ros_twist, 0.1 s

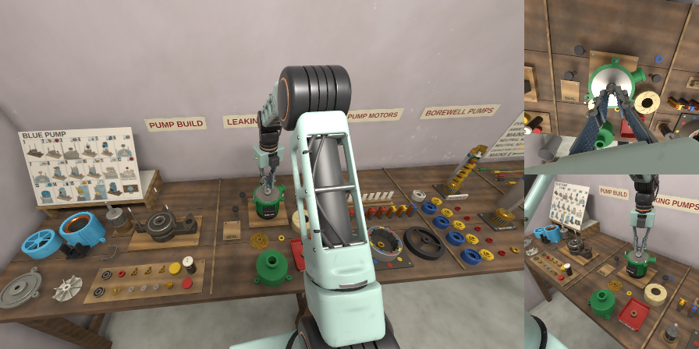R 597 -20 182, 0 0 -100, 29 -96 0, 18. Base. Camera 2 119 779, 73 -14 -66, -19 -98 0

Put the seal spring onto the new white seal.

twist: {linear: {x: 0.000, y: 0.000, z: -0.023}, angular: {x: 0.00, y: 0.00, z: 0.00}}
gripper: {position: 0.011}
cmd_vel: {linear: {x: 0.000, y: 0.000}, angular: {z: 0.00}}
